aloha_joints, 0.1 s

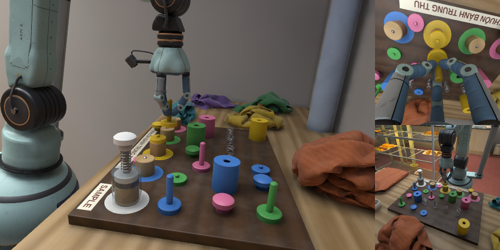R joints 15 -9 110 4 68 -77, 340 -85 139, 1 0 -100, 50 87 1, 5, tips 0 -9 145, 10 5 146, -10 5 146. Torso joints 146. Base. Camera 368 -687 297, 3 95 -31, 100 -2 4
[0.268, -0.160, 1.922, 0.064, 1.181, -1.338, 0.03, 0.000, -0.009, 0.145, 0.010, 0.005, 0.146, -0.010, 0.005, 0.146, 0.146, 0.000, 0.000, 0.000]

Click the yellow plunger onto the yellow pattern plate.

[0.285, -0.208, 2.001, 0.065, 1.160, -1.356, 0.22, 0.000, 0.016, 0.128, -0.024, -0.013, 0.116, 0.024, -0.014, 0.115, 0.146, 0.000, 0.000, 0.000]
